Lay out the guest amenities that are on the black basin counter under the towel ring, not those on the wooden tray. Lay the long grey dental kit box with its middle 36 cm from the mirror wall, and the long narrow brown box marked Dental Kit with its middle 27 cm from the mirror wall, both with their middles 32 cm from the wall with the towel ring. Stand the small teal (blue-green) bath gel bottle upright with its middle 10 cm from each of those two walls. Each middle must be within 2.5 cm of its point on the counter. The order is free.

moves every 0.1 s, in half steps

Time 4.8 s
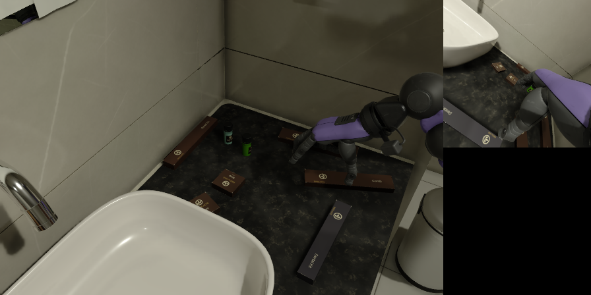C542 R546637383488599496412491547093t515490622i524603619m506605623r491532579l481532571e640633344

R482540447500502508500e517508469
R494546450503502505500e516506471
R501548453506504501500e518506473
R512550460507506497500
R519548467505506495500
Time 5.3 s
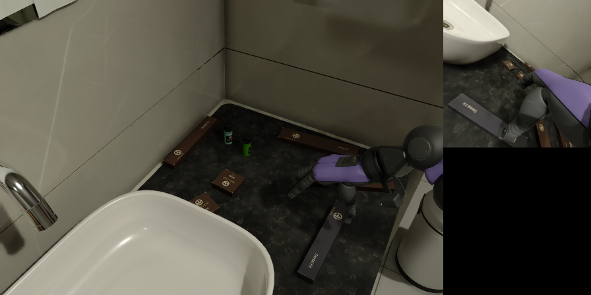C542 R546649370486599500414488549093t515490622i524603619m506605623r491532579l481532571e645635336

R522544472506506493500
R525538477507506493500
R520530482506504493500
R517522489503502495500
R509512496503502496500
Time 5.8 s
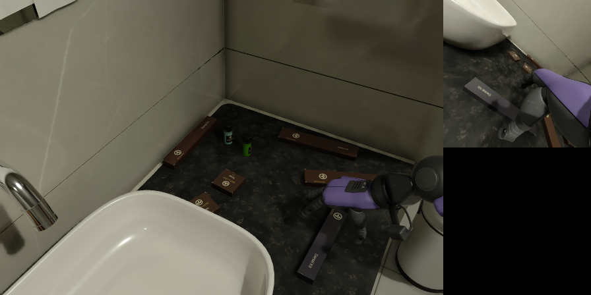C542 R552657365491599505415489552093t515490622i524603619m506605623r491532579l481532571e649636333

hold
hold
hold
Rt500501500m500499500
R498506498t500509500i500492502m500491500
R498514498t500512500i500490503m500488500
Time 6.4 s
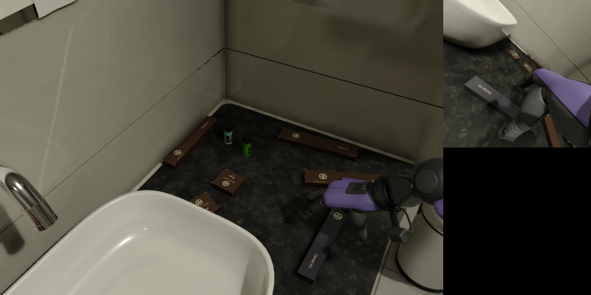C542 R552658365491599506416490553093t515493622i524602620m506603623r491532579l481532571e649636333

R498522498t500511500m500488500
R498526500t500511500i500492502m500488500
R498528500t500511500i500490501m500488500
R500528500t500510500i500488501m500488500
R500522500500500502500t500507500i500488500m500488500
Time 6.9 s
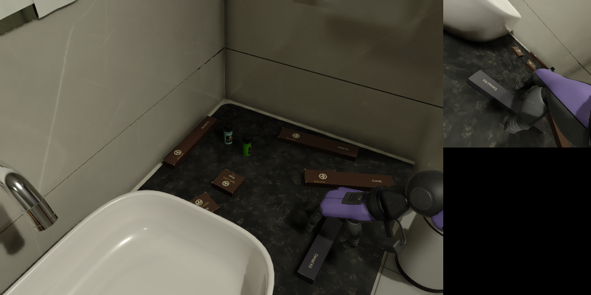C542 R552665365492600506416490553058t515511622i524585623m506582623r491532579l481532571e654637333

R500514500t500505500i500489500m500488500
Rt500505500i500489500m500487500
R500502500t500506500i500488500m500494500
Rt500507500i500494500m500495500
Rt500508500i500495500
